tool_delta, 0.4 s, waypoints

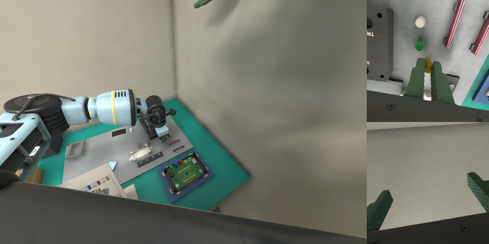R 26 -43 506, -45 33 83, 30 93 -21, 110. L -109 506 374, 0 100 0, 50 0 -86, 11. Base. Camera 1418, 0 71 70, 100 0 0

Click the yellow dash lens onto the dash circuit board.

R500500500500500500500 L502505458500500501489 B500500500
